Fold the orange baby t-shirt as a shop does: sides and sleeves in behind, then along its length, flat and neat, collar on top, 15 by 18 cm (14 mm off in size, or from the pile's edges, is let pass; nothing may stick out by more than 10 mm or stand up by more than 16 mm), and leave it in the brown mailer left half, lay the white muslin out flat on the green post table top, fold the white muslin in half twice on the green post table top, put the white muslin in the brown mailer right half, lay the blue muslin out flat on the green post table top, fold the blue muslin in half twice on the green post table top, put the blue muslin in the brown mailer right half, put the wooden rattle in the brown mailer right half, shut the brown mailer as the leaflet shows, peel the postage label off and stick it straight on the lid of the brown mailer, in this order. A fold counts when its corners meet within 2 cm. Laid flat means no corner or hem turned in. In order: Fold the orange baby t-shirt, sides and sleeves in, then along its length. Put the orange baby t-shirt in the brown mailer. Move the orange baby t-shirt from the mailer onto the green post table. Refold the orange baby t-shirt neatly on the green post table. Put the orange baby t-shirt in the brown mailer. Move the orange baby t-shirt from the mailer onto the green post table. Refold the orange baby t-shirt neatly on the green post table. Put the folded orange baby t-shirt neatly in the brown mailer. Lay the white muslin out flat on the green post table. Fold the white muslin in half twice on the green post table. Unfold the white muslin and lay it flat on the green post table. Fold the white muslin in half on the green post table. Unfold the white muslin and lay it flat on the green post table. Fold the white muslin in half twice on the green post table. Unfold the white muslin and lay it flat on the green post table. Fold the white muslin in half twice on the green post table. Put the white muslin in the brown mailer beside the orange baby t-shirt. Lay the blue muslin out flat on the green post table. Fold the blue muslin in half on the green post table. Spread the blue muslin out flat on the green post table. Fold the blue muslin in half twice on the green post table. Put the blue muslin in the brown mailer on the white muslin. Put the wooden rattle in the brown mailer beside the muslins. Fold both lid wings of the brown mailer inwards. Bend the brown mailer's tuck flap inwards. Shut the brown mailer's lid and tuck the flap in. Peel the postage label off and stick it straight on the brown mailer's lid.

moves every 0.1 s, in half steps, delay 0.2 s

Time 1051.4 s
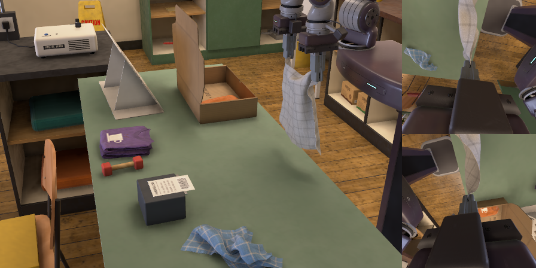C528 R570628617500600500403500474002e618530646 L582627568504600491596499527002e636530567

hold
hold
hold
hold
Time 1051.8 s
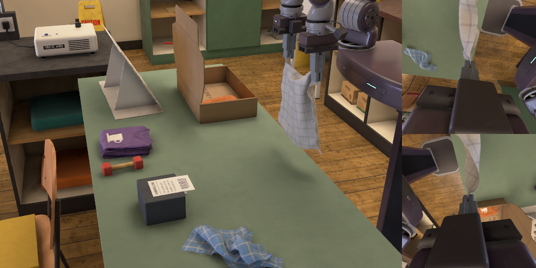C528 R570628617500600500404501473002e618530646 L582627568504600491596499527002e636530567

hold
hold
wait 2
R505508505 L507508497
R508518511 L513518493498500498500
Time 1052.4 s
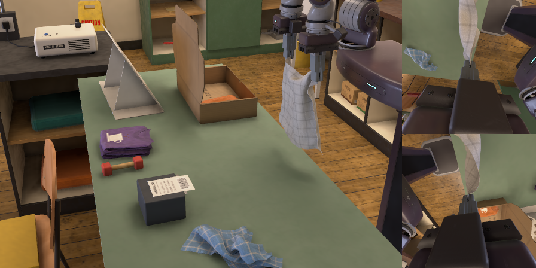C528 R570628617500600500404501473002e618530646 L582627568504600491596499527002e636530567

R509528515 L519528492494500499500
R509536517 L521536490494500499500
R506544511 L515544491494500499500
R499548504 L505550493493500497500
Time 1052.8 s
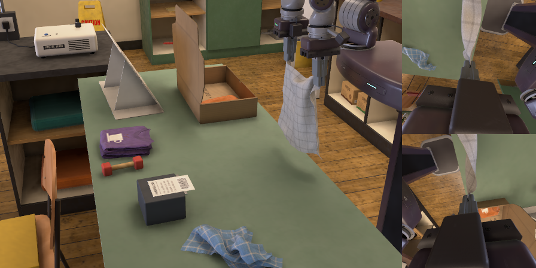C528 R571633619501600500404501473002e616532646 L585633566504599488596499526002e634531568

R490550502 L493550493494500499500
R481548497 L482548491494500501500
R472542493 L474544491
R466538490 L466538490
